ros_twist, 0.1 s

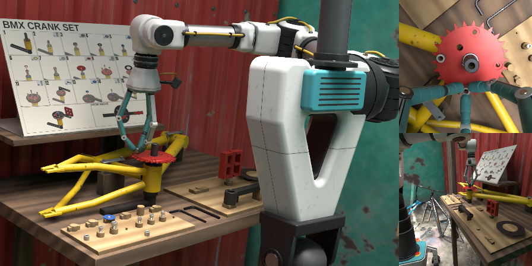R 574 -5 148, 0 0 -100, -55 83 0, 8, tips 0 -10 199, 9 5 199, -10 6 199. Base. Camera -675 800 531, 76 -61 -22, -60 -79 11

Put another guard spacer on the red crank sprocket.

twist: {linear: {x: -0.001, y: 0.000, z: -0.011}, angular: {x: 0.01, y: 0.01, z: -0.04}}
gripper: {position: 0.000}
thumb: {thumb_x: 0.000, thumb_y: 0.000, thumb_z: 0.000}
index: {index_x: 0.000, index_y: 0.000, index_z: 0.000}
middle: {middle_x: 0.000, middle_y: 0.000, middle_z: 0.000}
cmd_vel: {linear: {x: 0.000, y: 0.000}, angular: {z: 0.00}}
